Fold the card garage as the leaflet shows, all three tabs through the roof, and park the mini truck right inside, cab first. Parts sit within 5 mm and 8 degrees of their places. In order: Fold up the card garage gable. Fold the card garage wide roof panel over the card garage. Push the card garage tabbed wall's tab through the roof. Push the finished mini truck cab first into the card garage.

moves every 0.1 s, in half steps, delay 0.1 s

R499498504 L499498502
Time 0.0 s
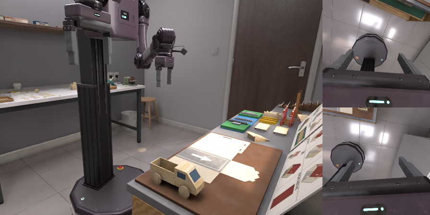C514 R456504382500600500459500409110e396399411 L506529480500600500459500409110e473503560

hold
Le516498503
Le527498506
L499500504e528498504
Le522498503
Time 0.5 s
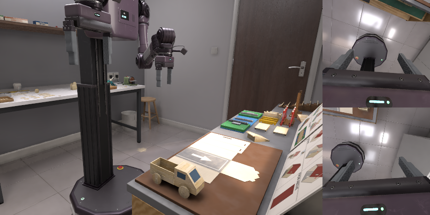C514 R456504382500600500459500409110e396399410 L506529480500600500459500409110e476503561

hold
hold
hold
B502498500
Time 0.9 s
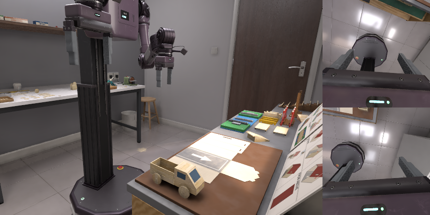C514 R456504382500600500459500409110e396399410 L506529480500600500459500409110e479502562

B508492500
B517484499
B526476499
B533469498
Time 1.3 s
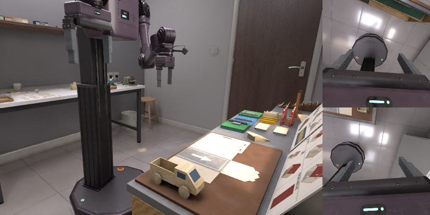C514 R457503379500600500459500409110e398399406 L507529477500600500459500409110e481502557

B539463498
B543458498
B545456498
R496496505 B546456498
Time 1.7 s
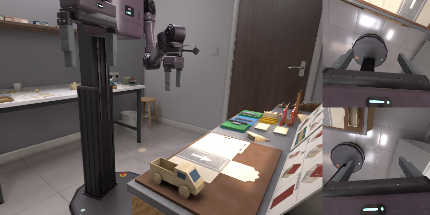C514 R466504356500600500458500409110e406399385 L516529454500600500458500409110e490502535

B545457498
B543460498
B538464499
B532469499
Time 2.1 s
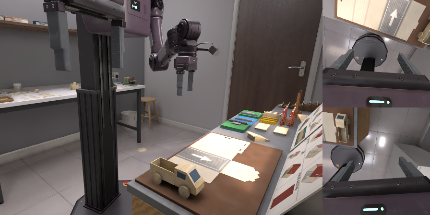C514 R475504330500600500458500409110e415399360 L526529428500600500458500409110e500502510

B525476499
B517484499
B508492500
hold
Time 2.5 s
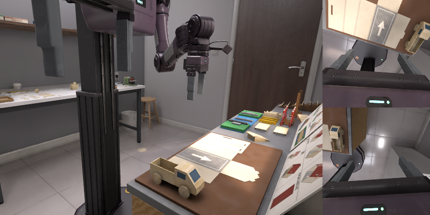C514 R480504315500600501457500410110e420399346 L531529413500600500457500410110e505503496

hold
hold
hold
hold
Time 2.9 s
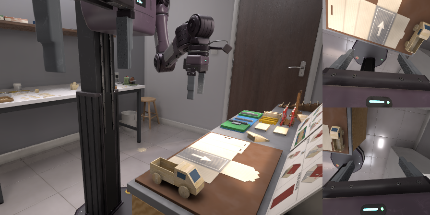C514 R480503316500600500457500410110e420399345 L531529413500600500457500410110e506503495

hold
hold
hold
hold
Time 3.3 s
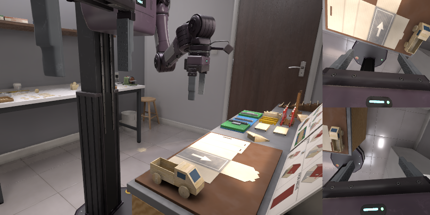C514 R480504315500600500457500410110e421399344 L532529412500600500457500410110e506502494

R518512516502496494500 L496512505495502496500
R539528529502492488500 L494528507492504491496
R556540542503490482500 L493540508489504486500
R570542552504490478500 L493544510486506483493
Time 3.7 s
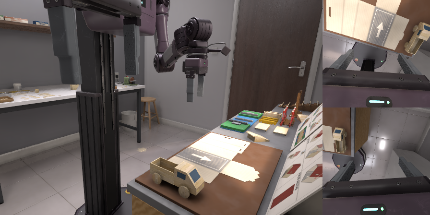C514 R484507318504600501460503408110e421402343 L531532413503600497456499410110e505503498

R574544558505492476500 L493544510484506483500
R574544558503496476500 L493542510484506483497
R576542559503500476500 L493540510484506483500
R575540556505504476500 L493538508484506483496
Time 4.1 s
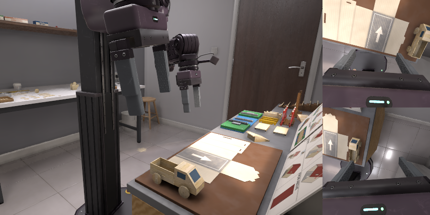C514 R500517329521598505467512406110e420416339 L529542415516598486452496412100e506504510

R573538555504508478500e488648507 L496534507484506483500
R572538559504510480500e506640516 L496530507484506483496
R575540562505514485500e525626520 L496526507484506483500
R571544561505518491500 L498522506484504483495
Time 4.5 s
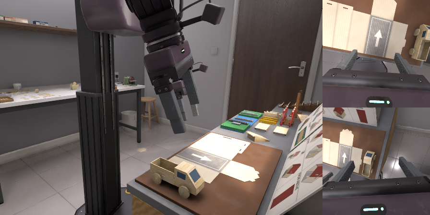C514 R517526342536593507465521409110e419445340 L528550416528593475447493415092e513502520

R568546558505518497500 L498518506486504483500
R564548557504518501500 L499514504487504481495
R562550556502514507500 L497508503487504481500
R560550558500512513500 L497504503487504481493
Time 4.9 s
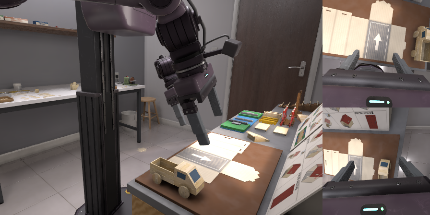C514 R532537354540592506453526415110e430468345 L528554416539585464443491418082e527497522

R562546556499508516500 L495502503489504480500
R565544555497506518500 L496500501489504480494
R565542553496504522500 L493500502489502480500
R565540555494504525500 L491502503490502478494
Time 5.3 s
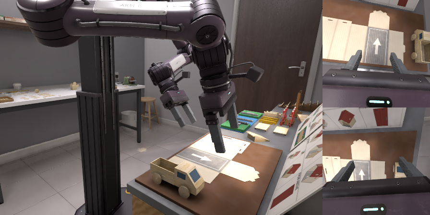C514 R546548366529596503445519419110e452481354 L528555417549575456440493421069e536492515

R561538560496506526500 L487506502492502479500
R554536564498506527500 L484512504492500479497e471516458
R536530561499504525500 L482514505493500481500e459522475
R520524552500504521500 L482512505494500486500e463522491
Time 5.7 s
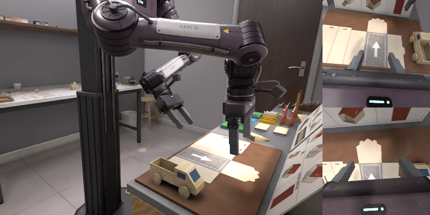C514 R558556377512599500440508420110e479483367 L526556417558564451438497422060e535493504

R506512529 L488508505497500491500
R501502511
hold
hold
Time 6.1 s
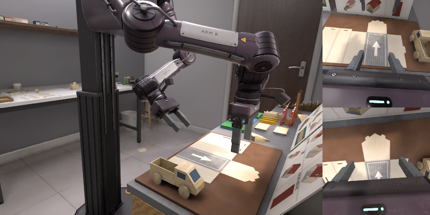C514 R563560386500600500438500422110e489481374 L523559418564557449438500422060e529496502

L500498500
R498498501
R498502501 L499502502
R498516501e506514502 L498516501e503516503
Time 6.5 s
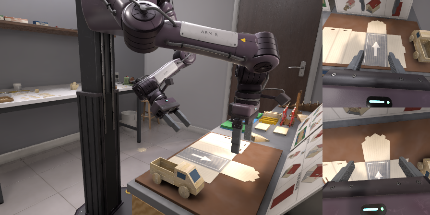C514 R563560386500600500438500422110e489481374 L523559417564557449438500422060e529496502

R498532501e508532502 L498534501e503534503
R499542502e506540502 L499542502e504542501
R500538500e506538502 L499538502500500500500e504540501
R498528501e506532502 L499528502e504532501
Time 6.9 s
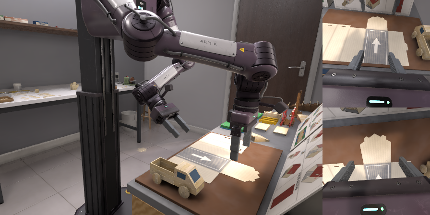C514 R563567386500600500438500422110e489487374 L523565417564557449437500422060e529502502

R498510501e505516504 L499512502
hold
R497498503500500500500
R498500501
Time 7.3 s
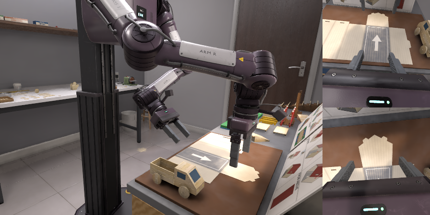C514 R563571386500600500438500422110e489492374 L523569417564557449437500422060e529506502

hold
R499502502 L500502500
R500524500 L506524493e487508515
R499546498 L513546485e480512517
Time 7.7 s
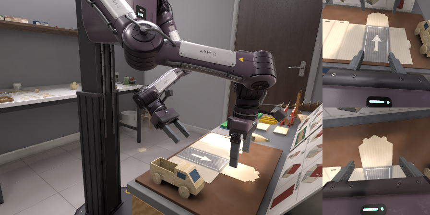C514 R563571386500600500438500422110e489492374 L524569417564557449437500422060e529506502

R498544499 L514546488502500501500
R500532500 L514532489
R500520500 L508520494
R498512501 L500512500
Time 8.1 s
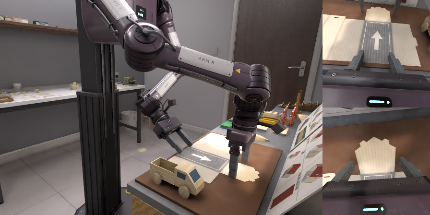C514 R563579385500600500438500422110e490492376 L526577414564557449438501422060e526508504

hold
hold
hold
R498504501499500502460
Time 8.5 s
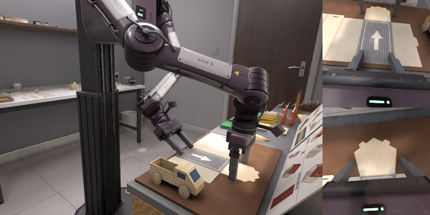C514 R563581385500600500438500422110e490492376 L527579414564557449438500422060e525508504

R498504501500500500460
R498504501500500500460
hold
hold
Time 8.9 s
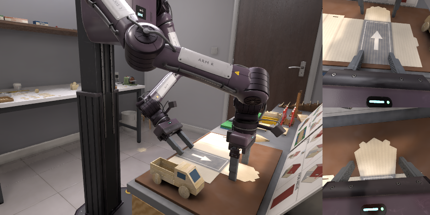C514 R563581385500600500438500422105e490492376 L527579414564557449438500422060e525508504

R496504501499502502460
R496504501498502499490
R496500499494500492490
R496496499488500486490 L499506504
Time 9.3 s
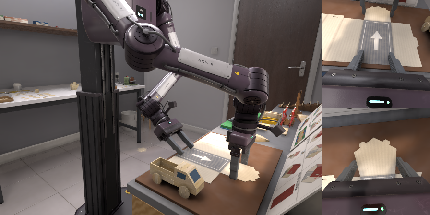C514 R563581385501600499438500422096e490493376 L527579413564557449438500422060e525508504

R496490499482502478500
R496486501477502472500
R496484501475502472500
R495484503475500472500
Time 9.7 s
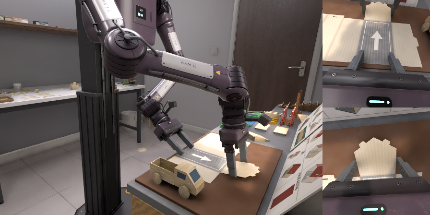C514 R563579386519597485438500422096e479497370 L527579413564557449438500422060e525508504

R494486505475500472500
R494486505475500472500
R494486507477500472500
R491486508477500472500e519462470
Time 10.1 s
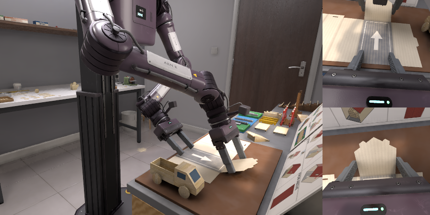C514 R562577386540585467437500422096e471494362 L527579413564557449438500422060e525508504

R491486510477500472500
R491488510478500475514
R494492507486498483500
hold
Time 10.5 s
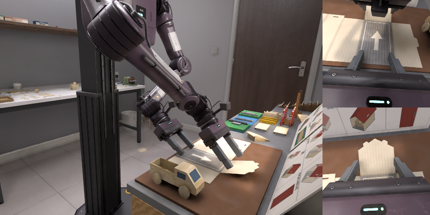C514 R561574388556570455437500422086e478486358 L527579413564557449438500422060e525508504

R498498499
hold
hold
R499498502502502499500
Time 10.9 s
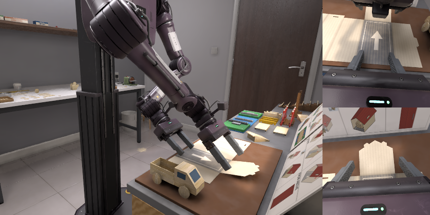C514 R560574387557569455438500422110e479485357 L527579413564557449438500422060e525508504

R502494501514502496500
R502488499525504493500
R501484498532506491500
R501484498534506491500
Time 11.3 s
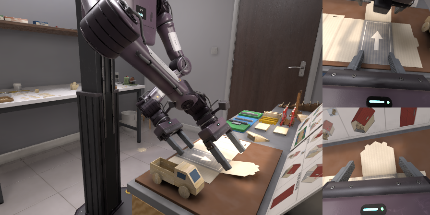C514 R561572387558572462436513424110e475485355 L527579413564557449438500422060e525508504

R503486497534506491500
R502486499534508491497e465496483
R502488499533510493500e471494485
R502488499531510495500
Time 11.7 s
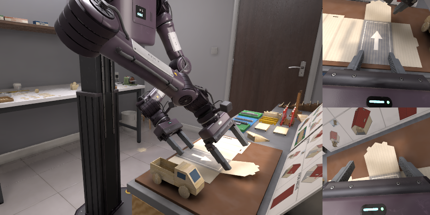C514 R562569386561576478433535434110e466485350 L527579413564557449438500422060e525508504

R502488499533512495500
R504488499532512497500
R502492499532514499500
R502492499531514501500
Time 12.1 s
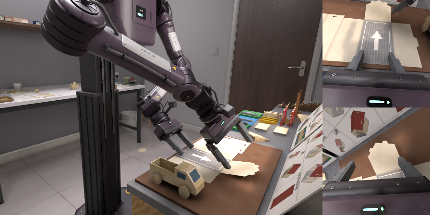C514 R562567386562578492429551451107e460484349 L527579413564557449438500422060e525509504

R503492497529516507500
R505494497528516511497
R506498500525516514500
R505500497521518519500
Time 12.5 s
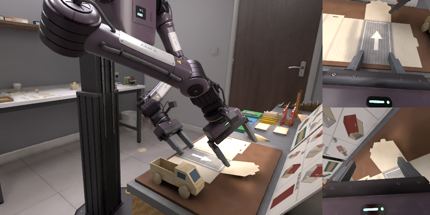C514 R563566385557582502421555473104e458485349 L527579413564557449438500422060e525509504

R505498497520518523500
R503500497518518522500e529516521
R501504496516520522500e527524529
R499506496516522522497e528526531
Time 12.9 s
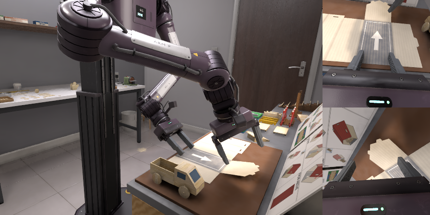C514 R564566384545589507412546490104e463487352 L527579413564557449438500422060e525508504

R499504496516522522500e532524533
R499506496516522522500e533522535
R500508494515522521500e533526543
R500510494515524521500e532528552
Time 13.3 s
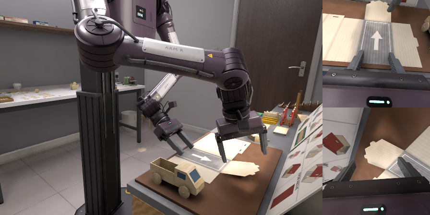C514 R564568382530594513405529513101e469492359 L527579413564557449438500422060e525509504

R497510495515524521500e534526552
R497510497515524519500e536518548
R499510498512520516500e532510539
R499508498509514513500e529502528
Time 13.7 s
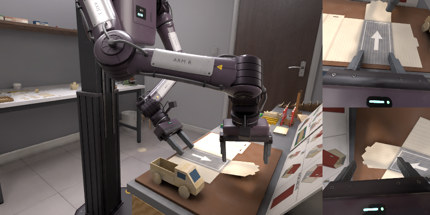C514 R564570381520596519406513530101e475498369 L527579413564557449438500422060e525509504

R500504500505508506500
hold
R498498499
hold
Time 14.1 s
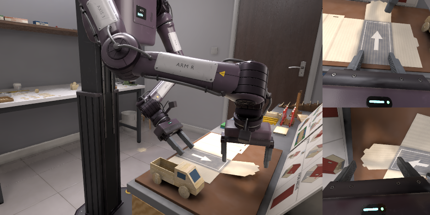C514 R564572381516596522408507537101e479499373 L527579413564557449438500422060e525509504

hold
hold
R499498502
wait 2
R497514503e498508512
R496530505498502499500e494516521
R494530507e492514519
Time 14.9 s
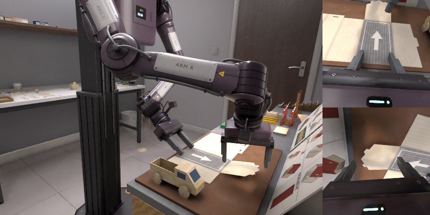C514 R564573380516596522407507537101e478499374 L527579413564557449438500422060e525509504

R494518505e494508513
R491510508
R491502510501500498500
R491492508503500497500
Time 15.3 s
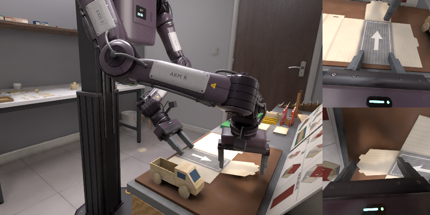C514 R563578382516596521408507538101e476502377 L527579413564557449438500422060e525508504

R489488509508498494500
R488480513516498488500
R487474517524500482500
R483470520529500480500
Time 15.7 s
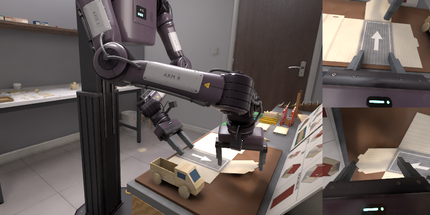C514 R562575383521595525408510538102e472504377 L527579413564557449438500422060e525508504

R481472521530498478500
R479474523530498478500
R479478523529500480469
R481488515526508491500
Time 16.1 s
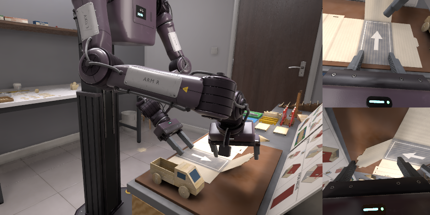C514 R559568386537580546411518541102e463507378 L527579413564557449438500422060e525508504

R483500507522516504460
R482508503520518510460
R478514504519518512460
R485512502516516509460
